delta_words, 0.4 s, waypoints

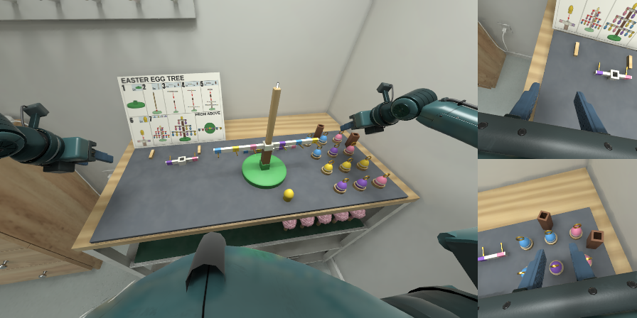R 416 332 511, -4 74 67, 99 -5 12, 38. L -399 312 315, -8 82 57, 99 0 14, 56. Base. Camera 1340, 0 70 72, 100 0 0

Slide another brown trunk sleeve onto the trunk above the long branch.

R right 75 down 40 away 21 tipaway 3 cw 22 tipleft 3 L right 1 tipaway 0 B500500500
